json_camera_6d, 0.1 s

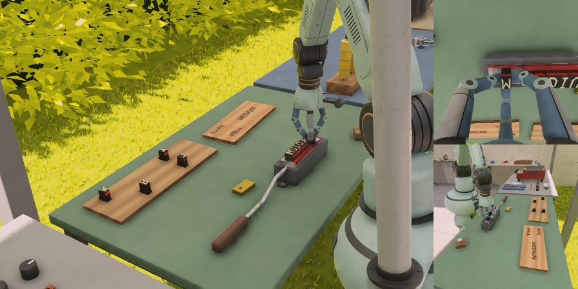R 267 -30 1424, 9 88 47, -91 26 -31, 16, tips 0 -16 146, 16 9 146, -12 7 145. Base. Camera 745, -5 -88 -48
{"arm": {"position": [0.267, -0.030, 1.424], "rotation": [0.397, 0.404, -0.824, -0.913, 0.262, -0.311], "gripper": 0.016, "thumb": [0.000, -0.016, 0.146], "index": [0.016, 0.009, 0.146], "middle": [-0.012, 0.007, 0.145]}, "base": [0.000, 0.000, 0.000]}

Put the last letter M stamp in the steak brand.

{"arm": {"position": [0.267, -0.030, 1.424], "rotation": [0.396, 0.404, -0.825, -0.914, 0.262, -0.311], "gripper": 0.021, "thumb": [0.000, -0.019, 0.146], "index": [0.019, 0.011, 0.146], "middle": [-0.015, 0.009, 0.145]}, "base": [0.000, 0.000, 0.000]}
